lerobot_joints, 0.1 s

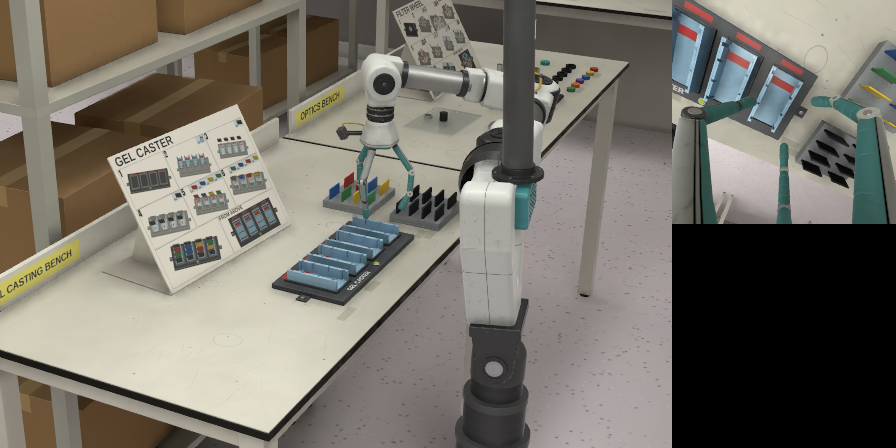R joints 91 97 -76 119 -84 100 -55, 338 -427 978, 0 0 -100, -22 -98 0, 94, tips 0 -54 200, 46 26 200, -46 27 199. Torso joints 311. Base. Camera -172 1802 1953, 24 -88 -41, -96 -27 1
{"j1.pos": 91.3, "j2.pos": 96.6, "j3.pos": -75.8, "j4.pos": 118.9, "j5.pos": -84.3, "j6.pos": 100.0, "j7.pos": -54.6, "grip.pos": 54, "thumb_x.pos": 0.0, "thumb_y.pos": -53.7, "thumb_z.pos": 199.5, "index_x.pos": 46.2, "index_y.pos": 26.3, "index_z.pos": 199.5, "middle_x.pos": -45.9, "middle_y.pos": 26.7, "middle_z.pos": 199.3, "t1.pos": 310.8, "forward.pos": 0.0, "left.pos": 0.0, "turn_left.pos": 0.0}

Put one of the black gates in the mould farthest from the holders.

{"j1.pos": 91.4, "j2.pos": 98.4, "j3.pos": -75.1, "j4.pos": 118.3, "j5.pos": -84.0, "j6.pos": 101.0, "j7.pos": -56.9, "grip.pos": 54, "thumb_x.pos": 0.0, "thumb_y.pos": -53.5, "thumb_z.pos": 199.5, "index_x.pos": 46.5, "index_y.pos": 26.4, "index_z.pos": 199.5, "middle_x.pos": -45.8, "middle_y.pos": 26.5, "middle_z.pos": 199.3, "t1.pos": 310.8, "forward.pos": 0.1, "left.pos": -0.2, "turn_left.pos": 0.0}
